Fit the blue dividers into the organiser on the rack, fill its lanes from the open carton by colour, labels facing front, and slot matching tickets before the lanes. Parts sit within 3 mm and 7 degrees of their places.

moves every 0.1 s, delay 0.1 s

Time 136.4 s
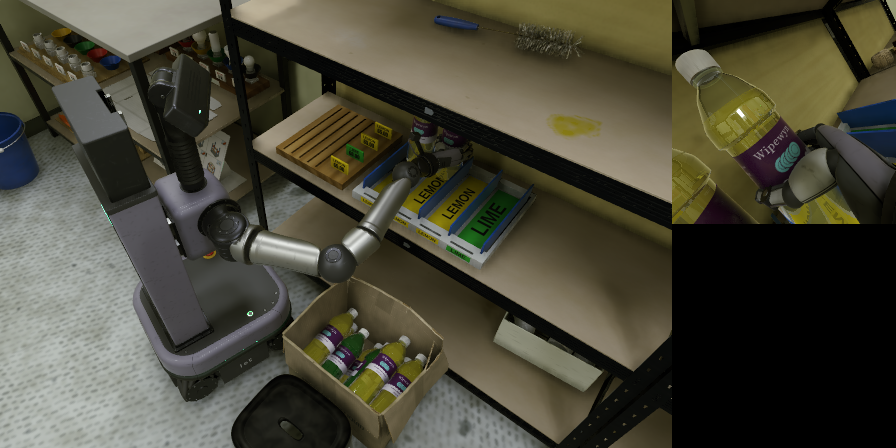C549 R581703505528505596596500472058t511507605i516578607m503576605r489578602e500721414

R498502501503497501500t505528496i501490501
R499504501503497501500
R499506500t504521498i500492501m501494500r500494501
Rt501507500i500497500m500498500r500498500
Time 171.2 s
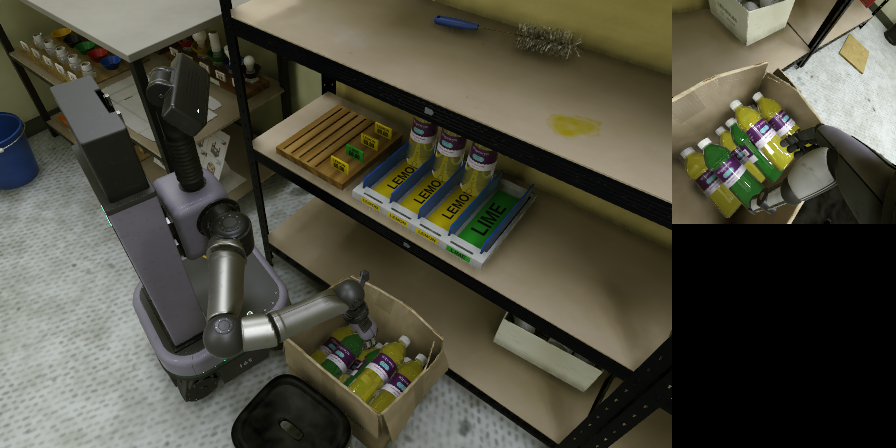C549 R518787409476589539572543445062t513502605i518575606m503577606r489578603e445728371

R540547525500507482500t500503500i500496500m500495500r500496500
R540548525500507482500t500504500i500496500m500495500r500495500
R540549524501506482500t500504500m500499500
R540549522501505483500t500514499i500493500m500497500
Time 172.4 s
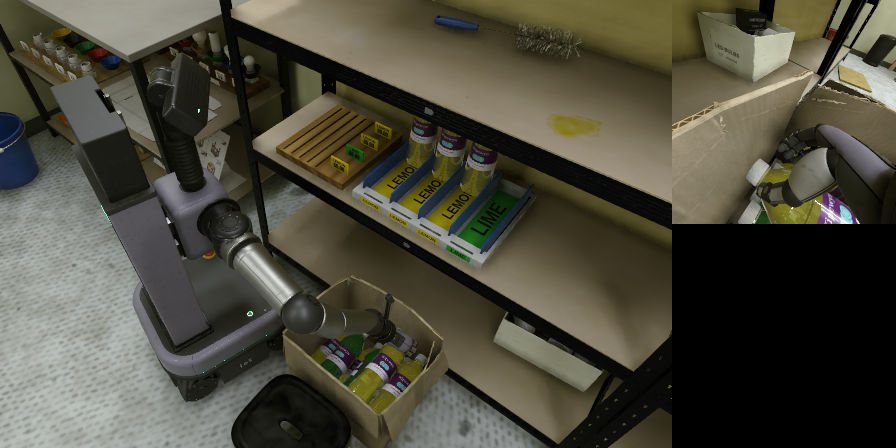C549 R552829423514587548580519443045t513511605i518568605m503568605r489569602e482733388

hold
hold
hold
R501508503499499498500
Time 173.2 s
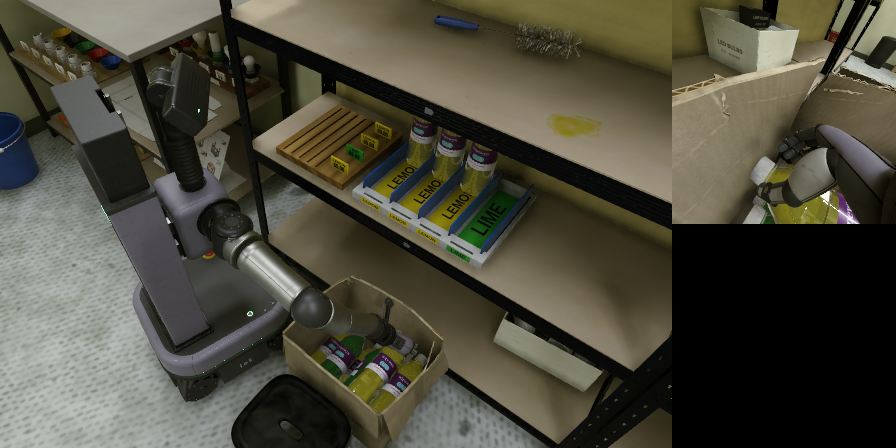C549 R552836425516586548581516444045t513511605i518568605m503568605r489569602e487736393

R498517505
R499512503
hold
hold
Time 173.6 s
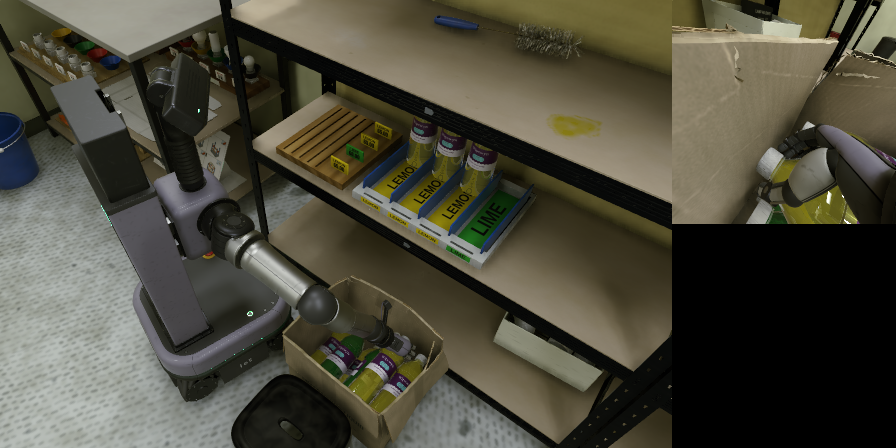C549 R552840426516587547581515444045t513511605i518568605m503568605r489569602e489738396

Rt500504500i500496500m500496500r500496500
Rt500512500i500488500m500488500r500488500
Ri500488500m500488500r500488500
Rt500511500i500490500m500489500r500490500
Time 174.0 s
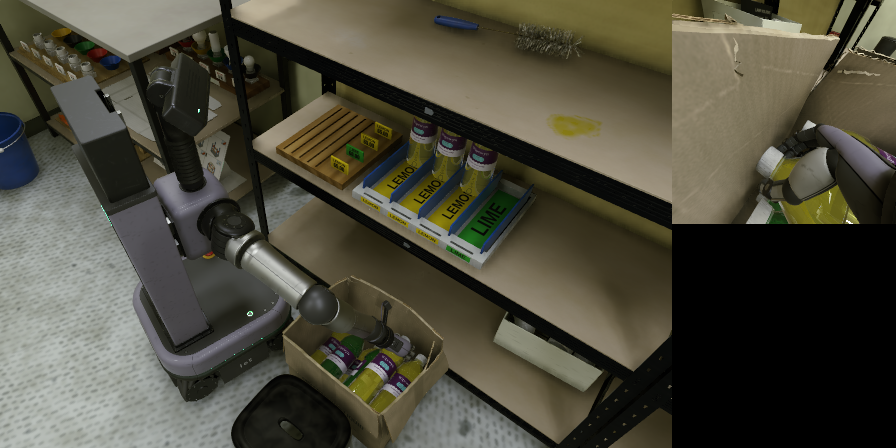C549 R552841426516587547581515444030t513517605i518560606m503559605r489562603e489738397

Rt501507498i500498499m500500499r500498499
Rt502519494i499492497m500500498r500495499
Rt503530489i499486495m500497497r501493498
Ri499485495m500495497r501494498
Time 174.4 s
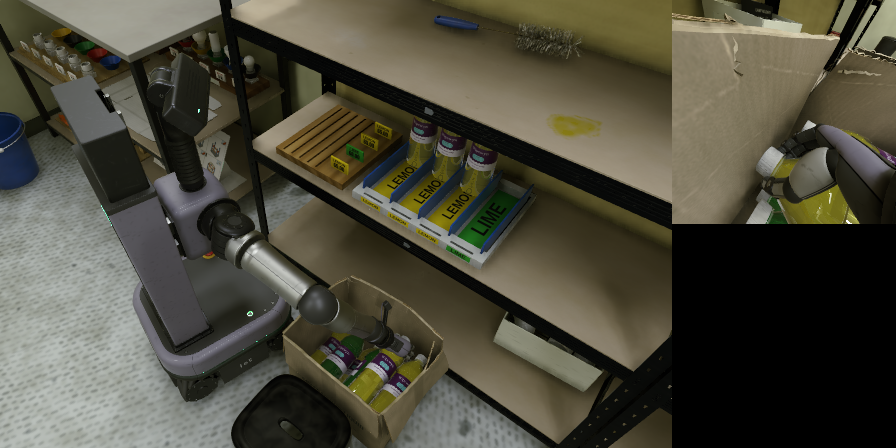C549 R552841426516587547582515444027t512519604i518559605m503558604r489562603e489738396

Rt504530489i500482495m500492498r501493498
Rt505529489
R500497499501500500500r500494499
R499488499504500497500
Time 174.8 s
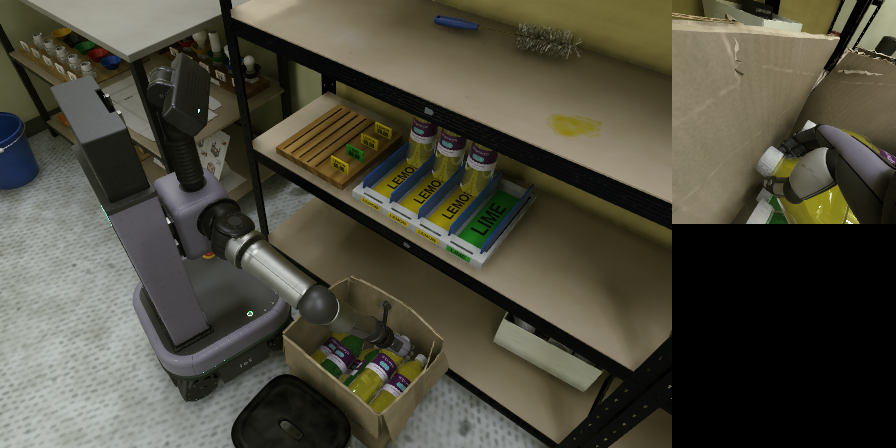C549 R552841426516586548582516444025t512520604i518559605m503557605r490562602e489738396

R498477498507500493500
R497466496510500490500
R496458494511501488500
R494453491512501486500
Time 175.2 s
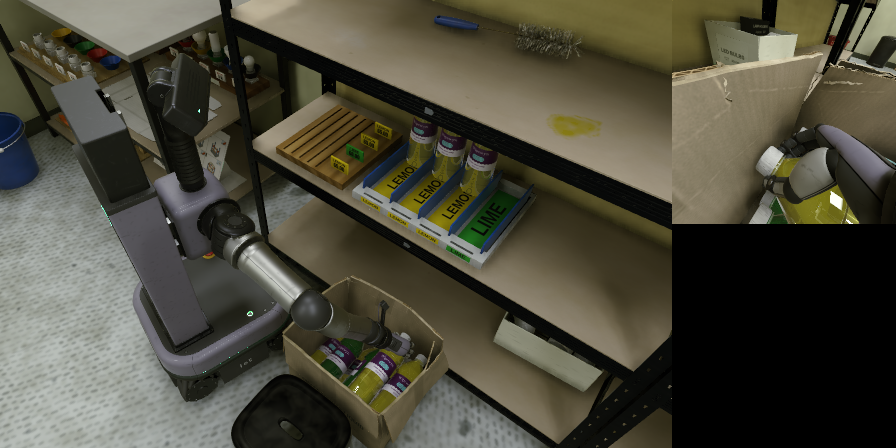C549 R552834425522581554583514446025t512520604i518559605m503557605r489563603e486737392

R493450489512502484500
R491448487513502483500
R490448488514502481500
R488450490514501481500
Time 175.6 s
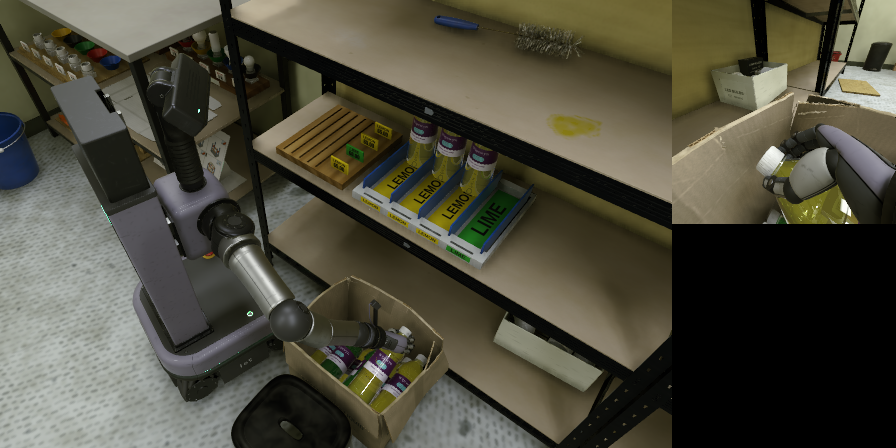C549 R550818422536568564583507445025t511520604i518559605m503557605r489563603e475732382

R487452492515501480500e467494482
R487455493516500480500
R486458493516500480500t507529489r500492498
R484461492517500480500
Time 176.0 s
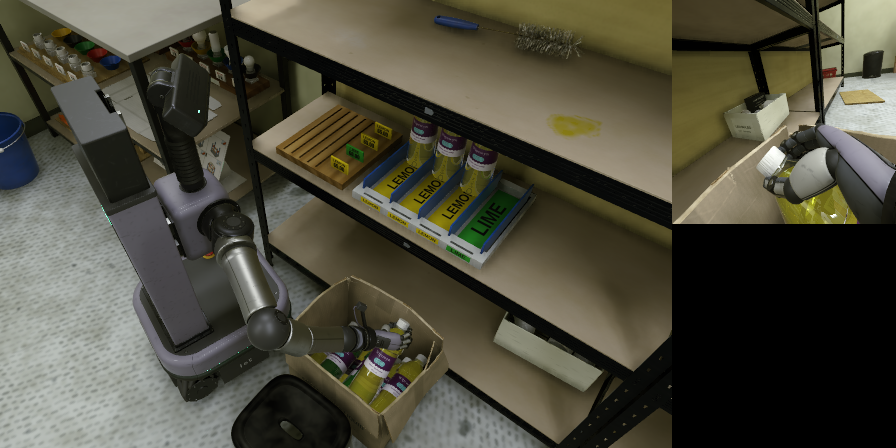C549 R546801419551544574583496445025t511520604i518559605m503557605r489563603e461729375

R483465489517500480500
R481470485518500481500
R479476480518500483500
R478481475518500485500
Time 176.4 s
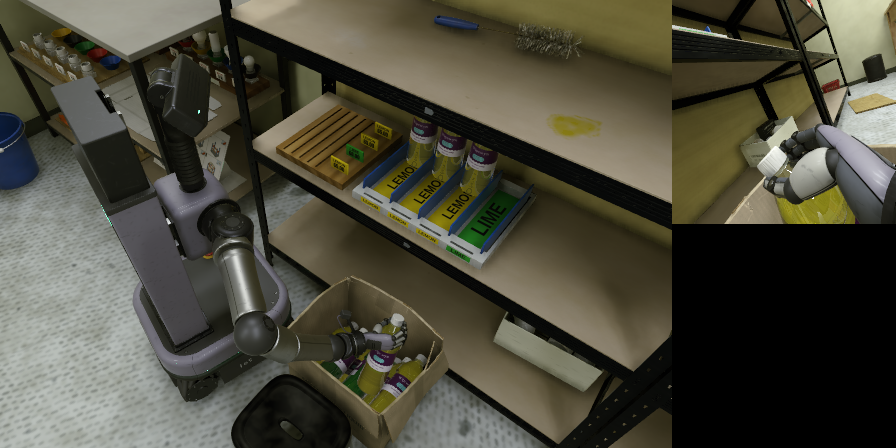C549 R540791415558517580582489443025t510520604i518559605m503557605r489563603e456730373

R478483474518500486500
R478481476518501487500t510529489m501494498r501491497
R478475483517501488500
R481465498512501491500
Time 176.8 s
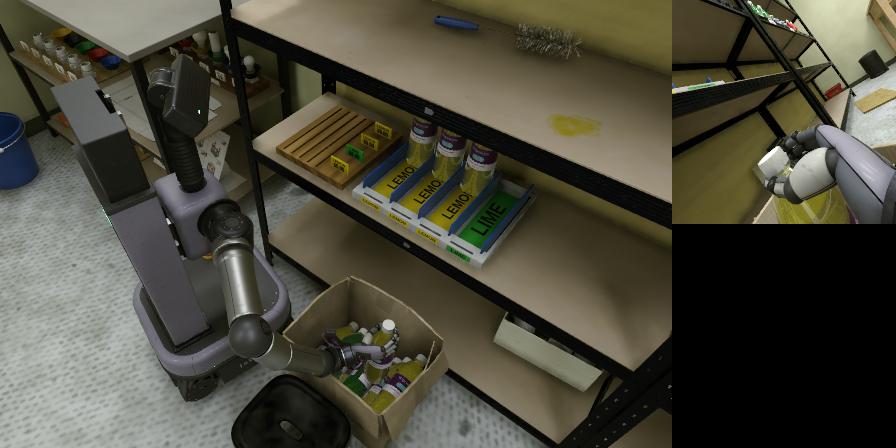C549 R533784407559492580580489440024t512520604i518558605m504556605r490562603e453731372

R484458513507501494500
R490464516r500494498
R495477513501500499500
hold
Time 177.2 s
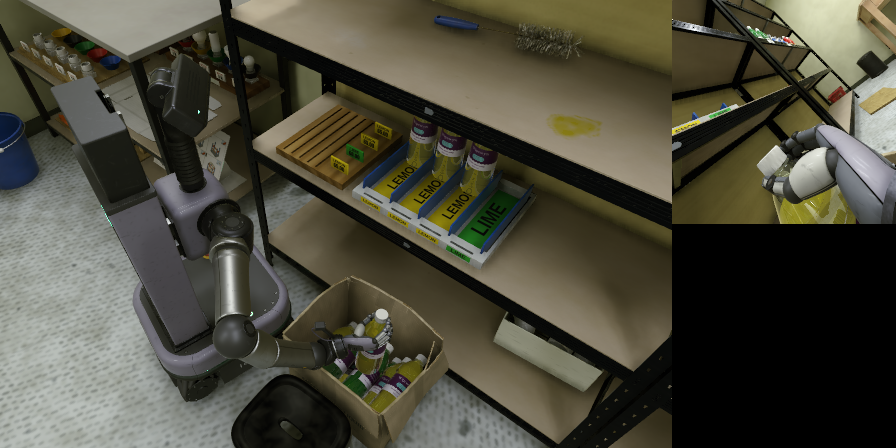C549 R529774410559484579578488439025t513520604i518559605m504556605r490561602e445728371

hold
hold
hold
hold
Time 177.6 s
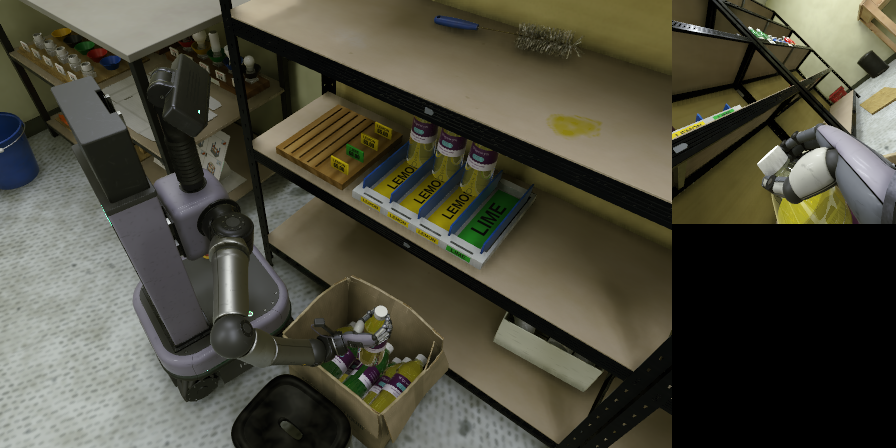C549 R529773411559483579579489439025t512520604i518559605m504556605r490562602e445728371

hold
R502492501500501501500
R504485502499503501500
R508472504498507502500
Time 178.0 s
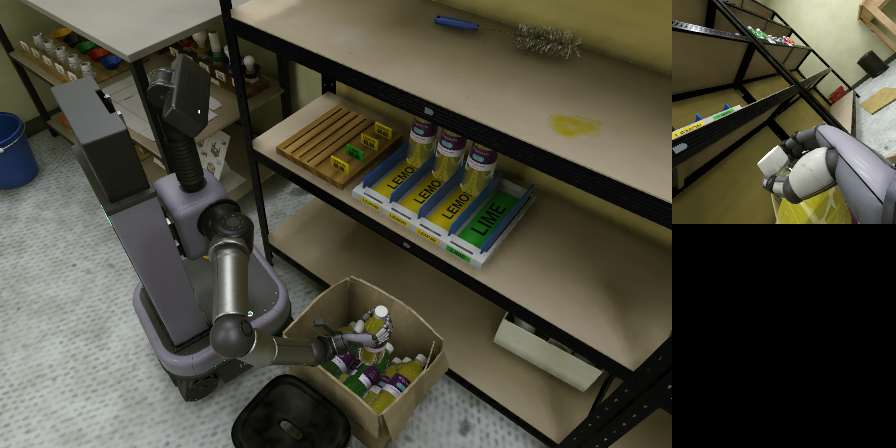C549 R530773411559484579578489439024t512520604i518558605m504556605r490562602e445728371

R512459507496511503500
R516446510495514504500
R518437512494516505500
R519432513494517505500t509530488i499482494m499496498r500495499e486482501
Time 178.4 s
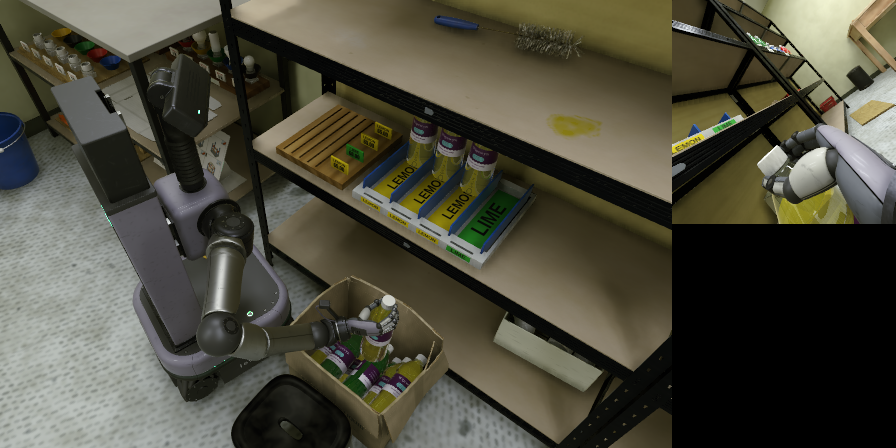C549 R535758412571490570569488428024t512520604i518559605m504556605r490562602e437724370

R519429514494517505500e496479502
R518428515494517505500e505477503
R516428516494516505500e511477504
R511428518495515505500e513478504
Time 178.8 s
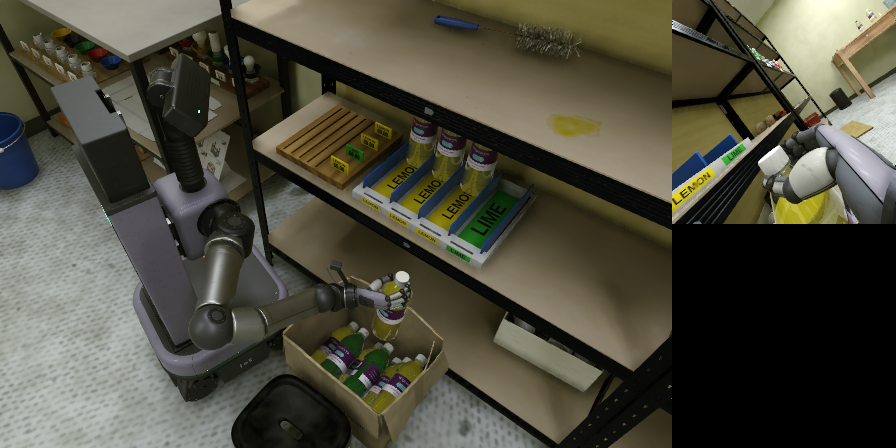C549 R541739415582497557556487418024t513520604i518558605m503556604r489562602e436719371

R506428519495512504500e513480505
R499428521496509503500e510483505
R493429522497506502500e507485504
R485430523498503501500e503489503
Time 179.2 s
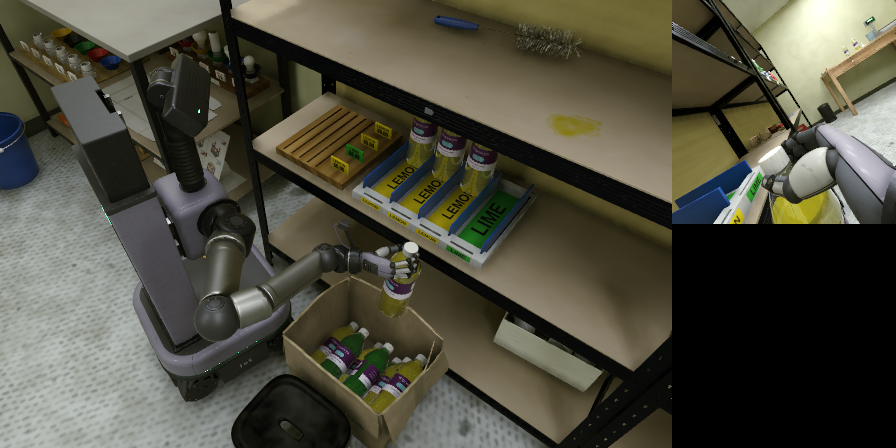C549 R544717421589503545545485412024t513520604i518558605m503556604r489562602e440712372

R479432524498500500500
R472435525499496499500e501504499
R467438526500493498500e507518496
R463441526501491498500e517530494
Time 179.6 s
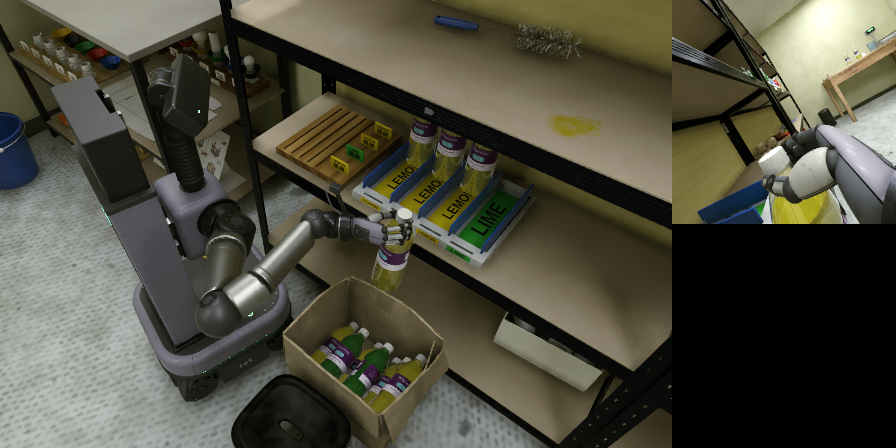C549 R536694429589505546546483413024t513520604i518558605m503556604r489561602e441711372

R460443526501489497500e529533498
R459445527502488497500e545531504
R459447528502487496500e557526511
R461450534503486496500e570518522
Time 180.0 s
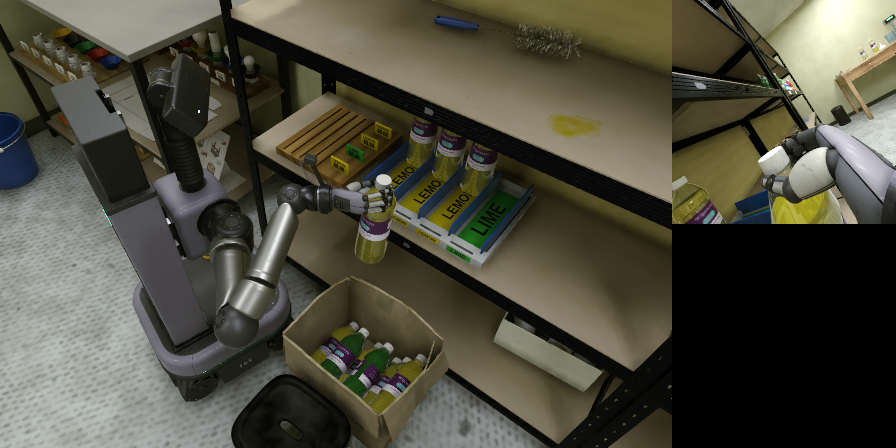C549 R523677438582501557556484419025t513520604i518558605m503556604r489561602e453721373

R467456541504485495500e575507532
R480469551505483493500t507530488m501496499r500494498e566499534
R496482558507483492500e552496532
R510493558506486493500e539495529
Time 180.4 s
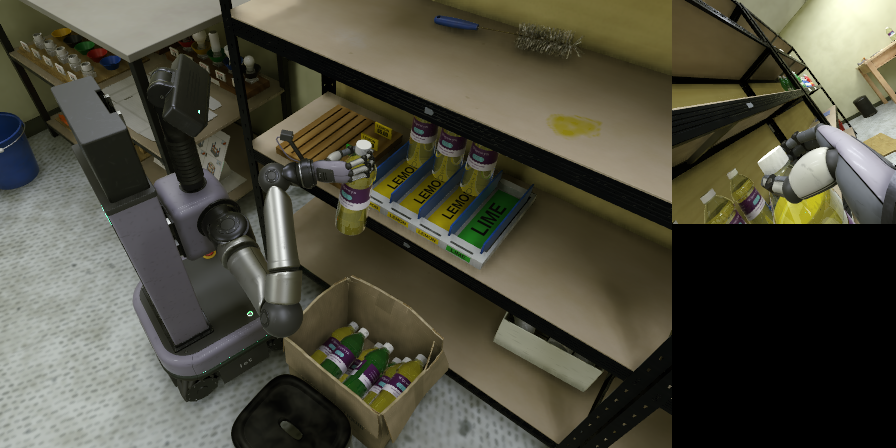C549 R515666453571493570568483429024t514520604i518558605m503555604r489560601e475722383

R519498553506490495500e532493528
R524499546504494496500e527492526
R526499541e524490525
R527498538502499498500e524491527
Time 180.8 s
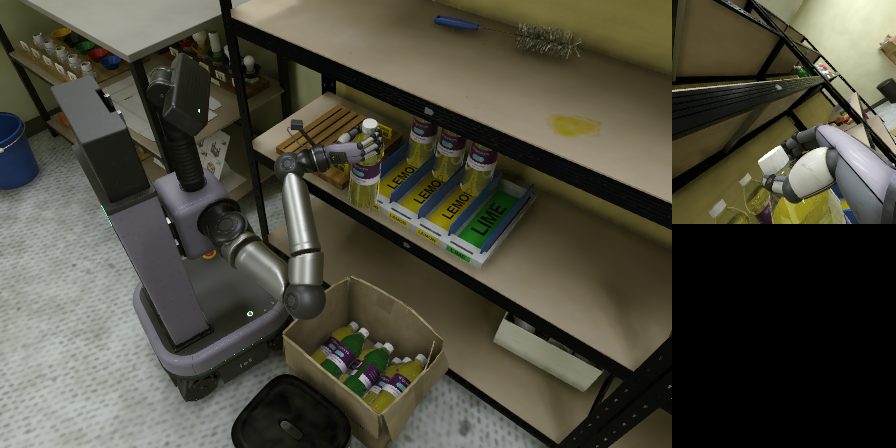C549 R522666469564485576574483435024t514520604i518558605m504555604r489560601e485720391

R527498537
R526498534501500499500t506530488m500497499r500496499
R523498530501500499500
R518498523
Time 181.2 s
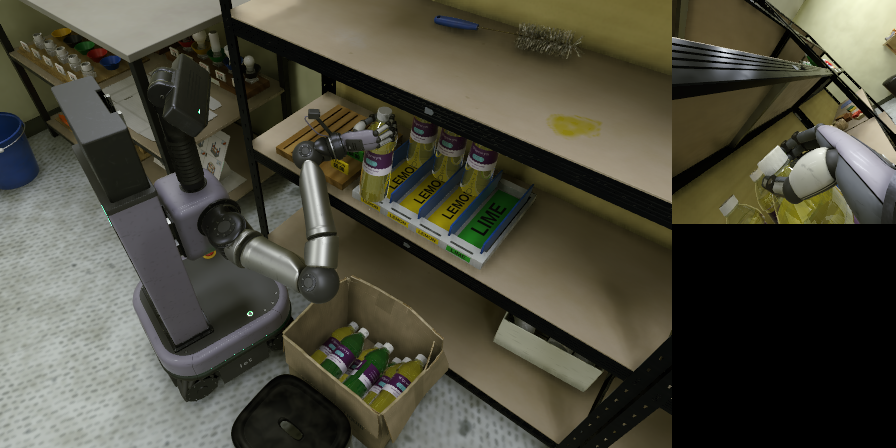C549 R531666480563484576574483435024t512520604i518558605m504555604r489561601e492718400

R512498516
R506497509
hold
hold
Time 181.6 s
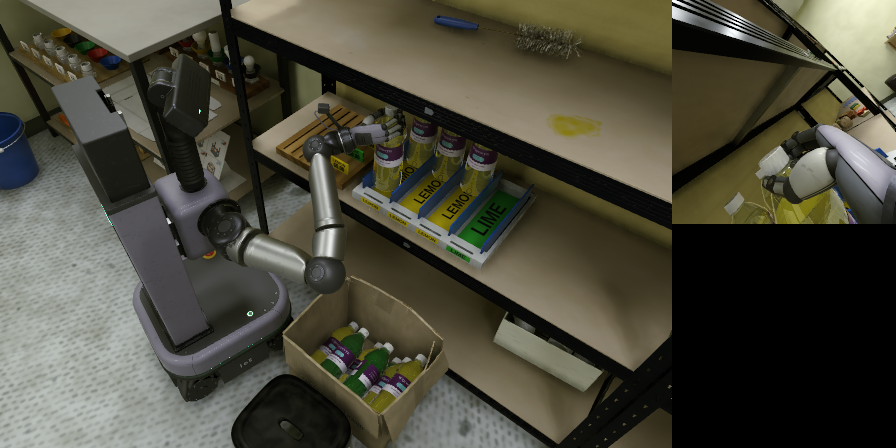C549 R535666484563483576574483434024t512520604i518558605m504556605r489562602e494717403

hold
hold
hold
R497497500
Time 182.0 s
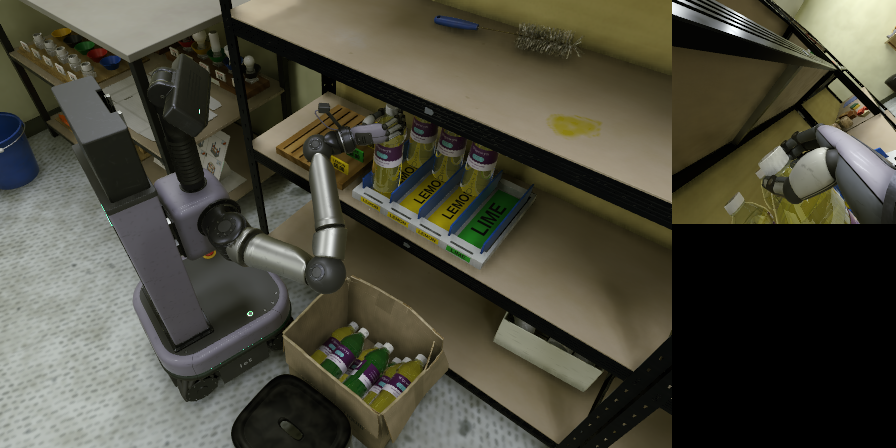C549 R535666484563483576574483434024t512520604i518558605m504556605r489562601e494717403

R497496500
hold
hold
hold
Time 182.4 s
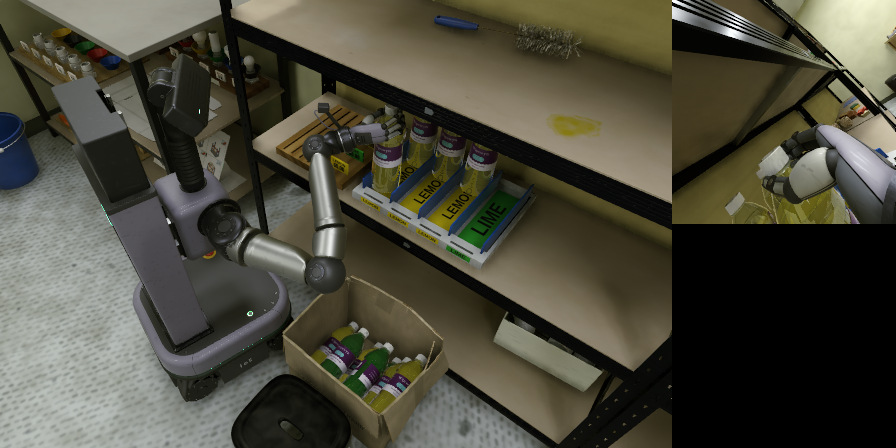C549 R534666484563483576574483434024t512520604i518558605m504556605r489562601e494717403

R504500506
R510502511
R514505515
R514507514501500500500
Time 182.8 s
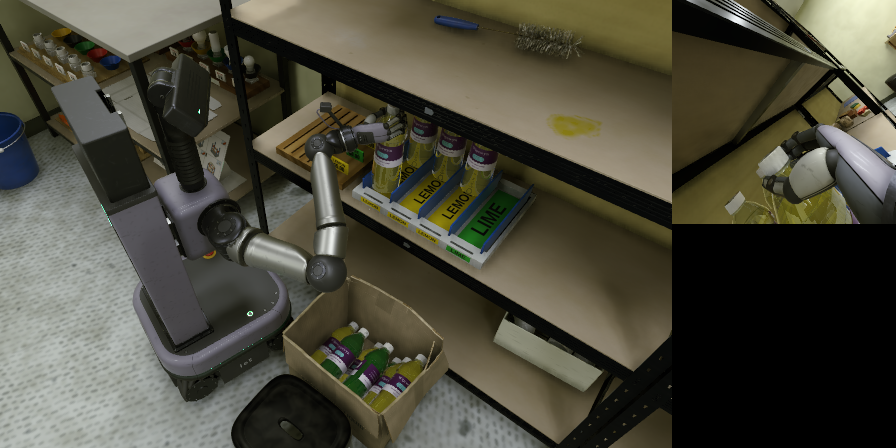C549 R536667486563484576574483434024t512520604i518558605m504556605r489561601e495717404

R509510510
R504512506
R500510506t509530488
R499508508t507523492i499487496m500498499r500496499
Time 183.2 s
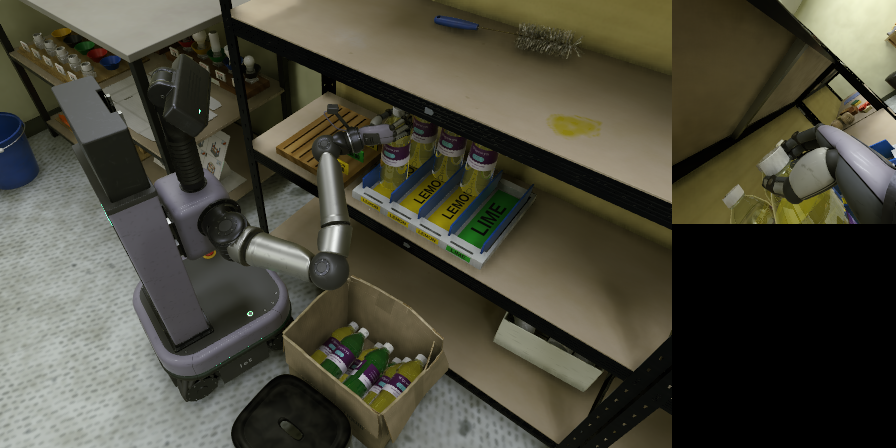C549 R540671489564483575573483434024t512520604i518558605m504556605r489562602e496718406

R498504508t502508498i500495499m500499500r500499500
Rt500499500i500501500m500501500r500501500
Rt501498500i501502500m500502500r500502500
Rt501498500i500503500m500504500r500504500
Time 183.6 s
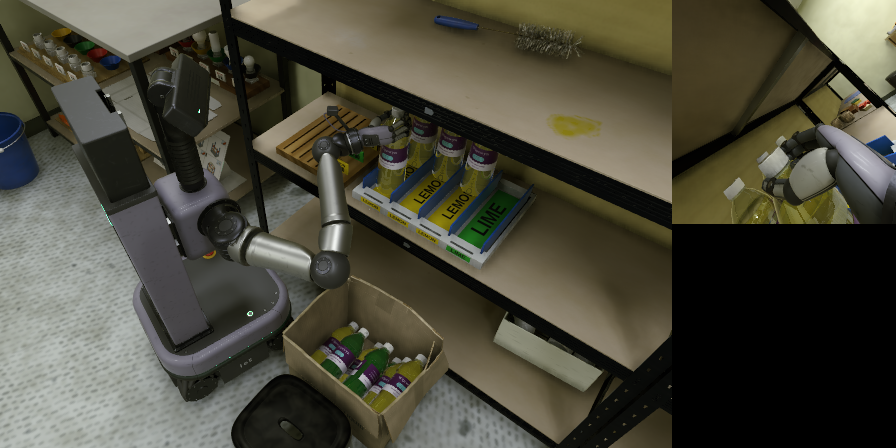C549 R539672491563483575574483434029t510517604i517560605m503556605r489563602e497718407

Rt502497500i500504500m500505500r500505500
Rt502490500i500511501m500511501r500510500
Rt502490500i500508501r500507500
Rt501494500i500505500m500507500r500502500
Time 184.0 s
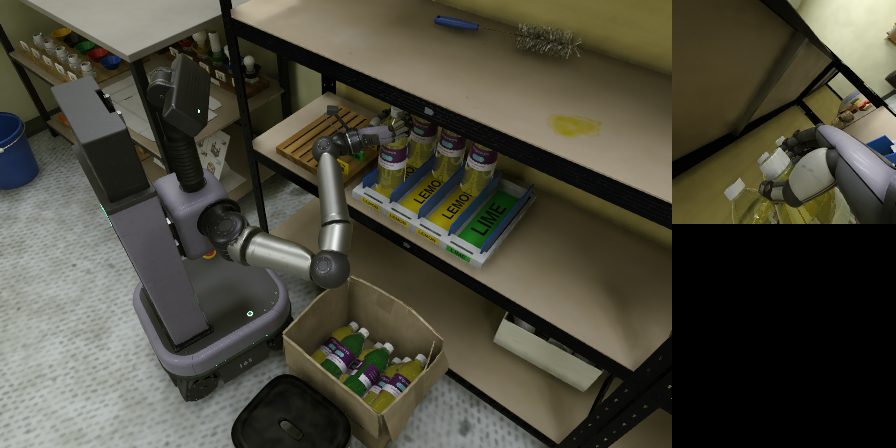C549 R539672491563483575574483434046t513509604i518569606m503566605r489571602e497718408

Rt500499500m500503500
Rt500502500
Rm500501500
R498500499t500497500i500504500m500505500r500504500
R491502490t500488500i500512500m500513500r500511500
R484507480499499501500t500485500i500514500m500515500r500515500
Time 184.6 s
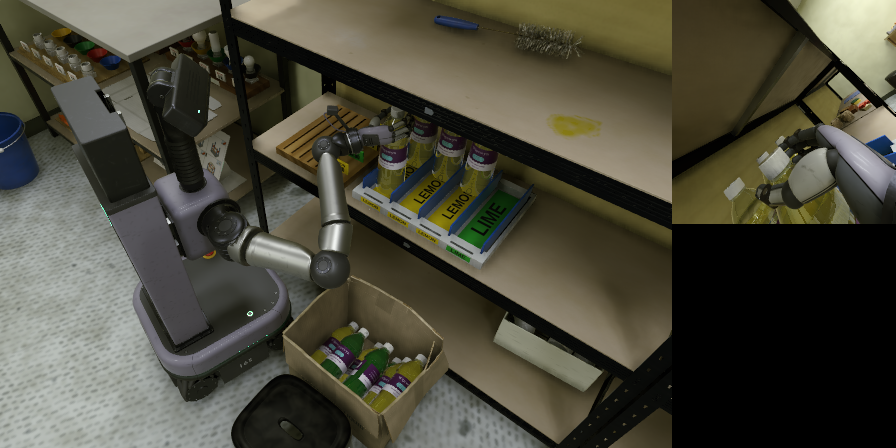C549 R539673491563483575574483434052t513507604i518572605m503572605r489572602e496718407

R482520476499497504500t500488500i500511500
R486535478498494509500
R492551484498492513500i500502500m500502500
R497561489498490515500
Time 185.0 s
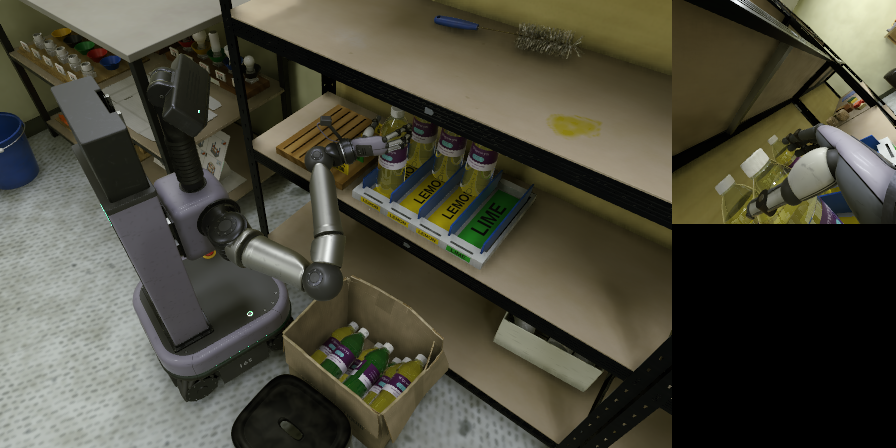C549 R535678484562486577576486436079t513493604i518585605m503585605r489585602e492720399

R498567492498491514500
R497566493498492513500
R497548495498495509500
R497527497
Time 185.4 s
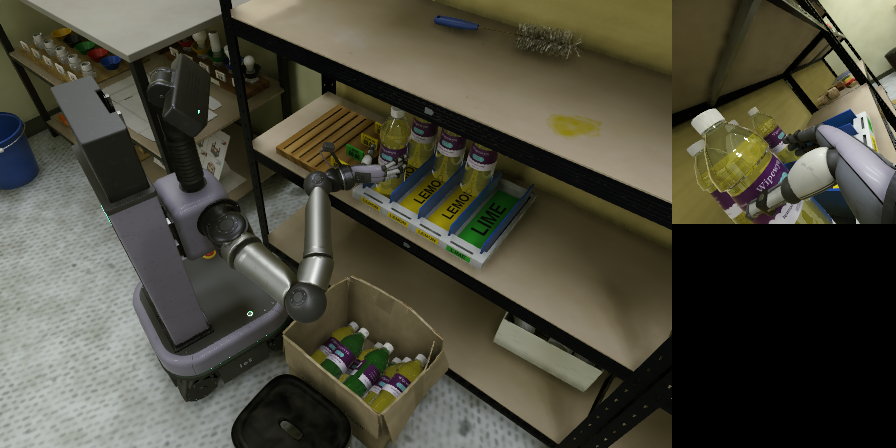C549 R534698481555496583583497444080t513493604i518586605m503585605r489586602e483725388

hold
hold
hold
hold
